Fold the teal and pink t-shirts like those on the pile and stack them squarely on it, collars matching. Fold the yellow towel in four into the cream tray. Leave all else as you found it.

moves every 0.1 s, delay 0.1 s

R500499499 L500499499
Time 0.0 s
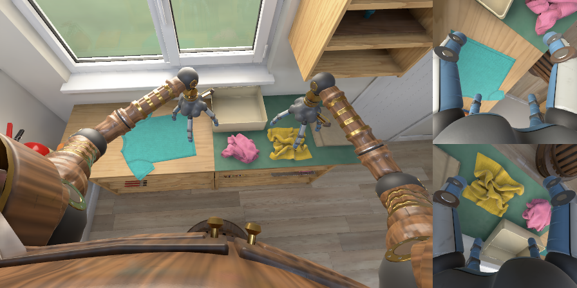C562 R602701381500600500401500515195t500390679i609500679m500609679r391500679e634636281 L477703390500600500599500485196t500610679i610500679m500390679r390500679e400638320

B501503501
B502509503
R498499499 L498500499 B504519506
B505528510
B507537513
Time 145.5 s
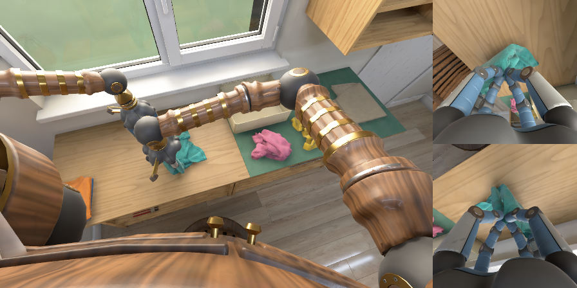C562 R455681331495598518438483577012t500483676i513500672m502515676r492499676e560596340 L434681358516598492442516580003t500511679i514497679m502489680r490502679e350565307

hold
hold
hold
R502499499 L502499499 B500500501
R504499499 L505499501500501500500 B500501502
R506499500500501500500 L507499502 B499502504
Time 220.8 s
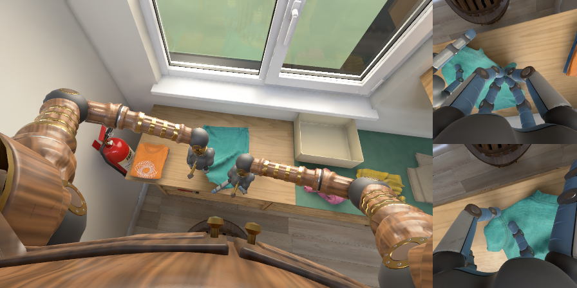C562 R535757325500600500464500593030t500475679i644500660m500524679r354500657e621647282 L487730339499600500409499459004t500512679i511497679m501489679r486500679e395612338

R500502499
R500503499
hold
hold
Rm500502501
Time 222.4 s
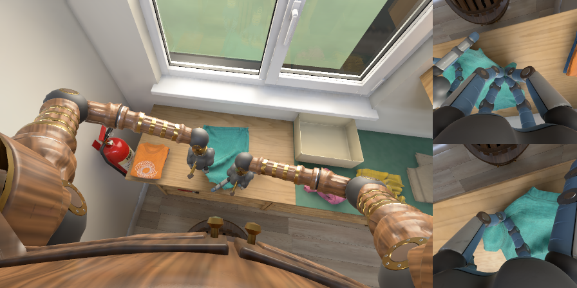C562 R534758328500600500465500593000t500490680i644500660m500510679r354500657e619647283 L487730339499600500409499459004t500512679i511497679m501489679r486500679e395612338

Rt500506497i502500498m500495497r501500501
Rt500518489i499500501m500478486r505500505
R500504500t500529481i495500504m500465474r507500506
R500503500t500532478i492500506m500460469r508500506
Ri491500507r508500506
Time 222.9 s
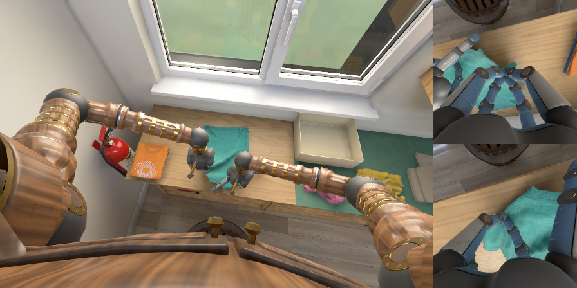C562 R533758328500600500464500593000t500491681i638500664m500509680r361500663e619647284 L487730340499600500409499459004t500512679i511497679m501489679r486500679e395612338

Ri492500506r508500506
Ri492500505r508500505
Ri494500504r508500505
Ri494500503r508500505
Ri494500503r508500505
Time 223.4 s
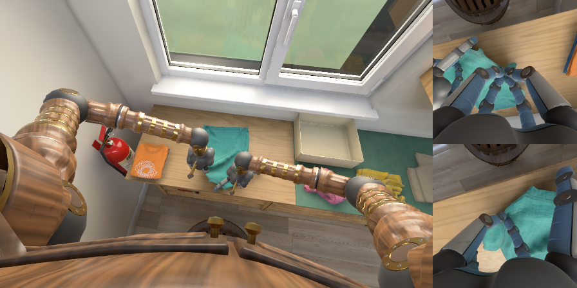C562 R533758328500600500464500593000t500491681i627500672m500509680r373500671e619647284 L487730340499600500409499459004t500512679i511497679m501489679r486500679e395612338

Ri495500503r509500505
R502500499i494500503r506500503 L500500498
R505496498 L500502497500501499500
R508491498r503500501 L499503497500502499500
R509485497i497500501r503500501 L498503496500502500500
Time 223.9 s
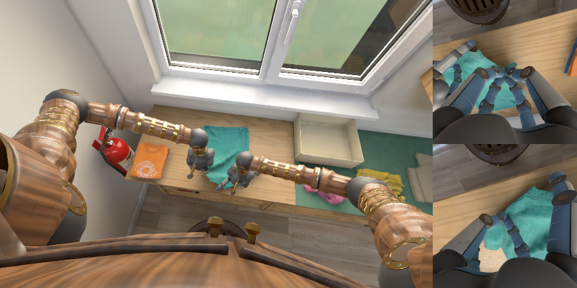C562 R535757328500600500464500593000t500491681i619500676m500509680r381500676e620647283 L487731339500600500408500460004t500512679i511497679m501489679r486500679e394612337

R511481496i497500501 L498503494500502500500
R512479496 L498503493500503500500
R512478496 L498501494500503500500
R512478496 L498500496
R510479496 L498500496
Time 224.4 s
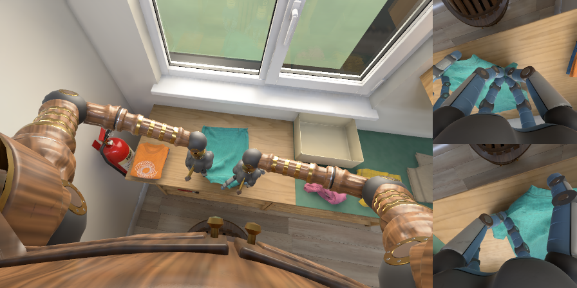C562 R541745326500600500464499593000t500491681i616500677m500509680r384500677e629641281 L485732337500600500407500464004t500512680i511497679m501489679r486500679e393613337

R510478496 L498500495
R509479495e511488502 L498499495
R508481496 L499499496
R506484497 L499500497
R505487497 L499500497
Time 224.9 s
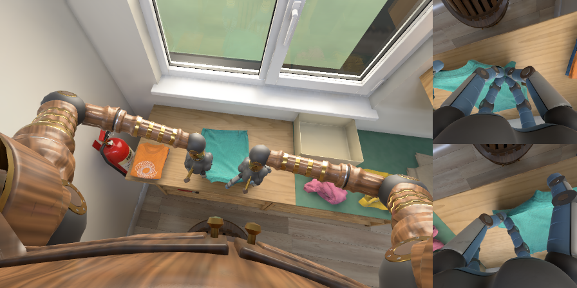C562 R546735325500600500464500593000t500491681i616500677m500509680r384500677e635636280 L484733335500600500407500464004t500512680i511497679m501489679r486500679e393613336

R503492498
hold
hold
hold
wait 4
R502495498 L501496499
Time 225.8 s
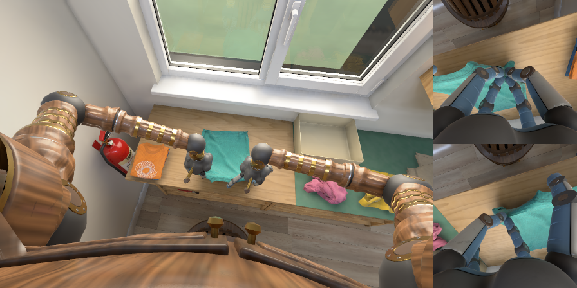C562 R547733324500600500464500593000t500491681i616500677m500509680r384500677e637635280 L484733335500600500407500464004t500512679i511497679m501489679r486500679e392613336

R504490497 L503491498
R505487496 L505488496
R505487495 L506487495
R504491496 L505489495
R502496496 L502493496
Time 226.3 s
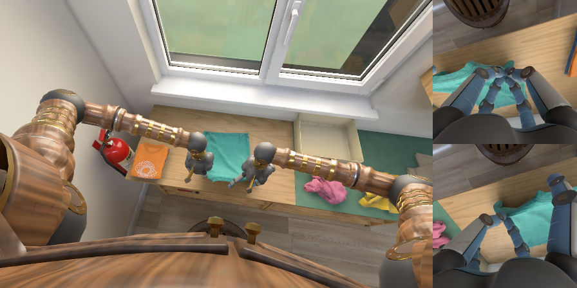C562 R549727323500600500464500593000t500491681i616500677m500509680r384500677e640632279 L486727333500600500407500464004t500512679i511497679m501489679r486500679e393612337

R498502496 L498498497
R494507497 L495500497
R491512498 L492500497
R490515498 L491500498
R489516498 L490501498
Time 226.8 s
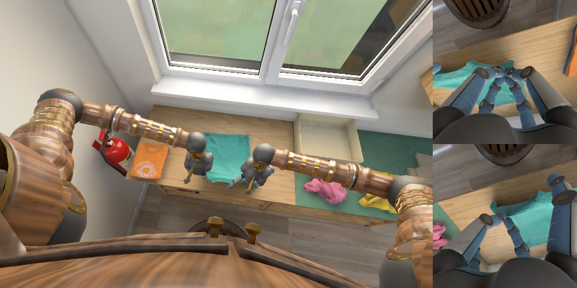C562 R547730322500600500464500593000t500491681i616500677m500509680r384500677e638634279 L485727332500600500407500464004t500512680i511497679m501489679r486500679e391611336

R488517498 L490502498
R488516498 L490501498
R489515499 L490501499
R489514499 L491501499
R489513498 L492501498
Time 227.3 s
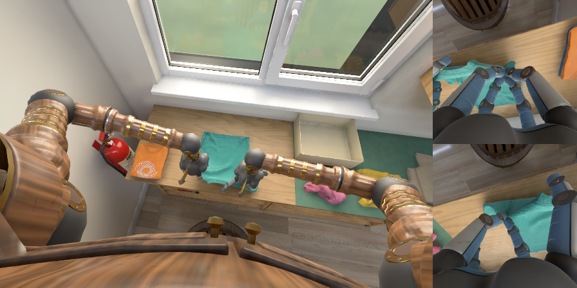C562 R540740322500600500464500593000t500491681i616500677m500509680r384500677e630641280 L479728332500600500407500464004t500512679i511497679m501489679r486500679e386609334

R489512498 L492501497
R489511499 L492501497
R489511499500500500500 L492502498
R489511498 L491502498
R489511498e488506505 L491501498e495495500
